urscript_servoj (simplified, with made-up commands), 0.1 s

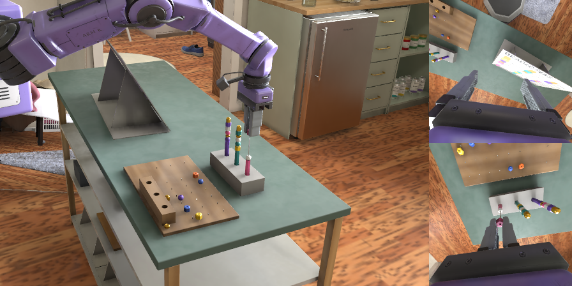R joints 125 34 16 69 -17 -71 33, 621 -415 177, 0 1 -100, 23 97 0, 14. L joints 148 -1 36 73 9 -95 63, 562 43 402, 0 0 -100, 0 100 0, 94. Torso joints 802. Base. Camera -214 -1241 721, 58 68 -45, 77 -64 4
right: servoj([2.1845, 0.5895, 0.2747, 1.1974, -0.2997, -1.2357, 0.5759])
right: rq_move(217)
left: servoj([2.5751, -0.0135, 0.6230, 1.2658, 0.1637, -1.6514, 1.1008])
left: rq_move(0)
set_torso([0.802])
set_base([0.000, 0.000, 0.0000])

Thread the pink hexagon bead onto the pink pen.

right: servoj([2.1630, 0.5882, 0.2730, 1.1949, -0.3077, -1.2071, 0.5658])
right: rq_move(226)
left: servoj([2.5757, -0.0134, 0.6230, 1.2669, 0.1641, -1.6521, 1.1014])
set_base([0.000, 0.000, -0.0001])
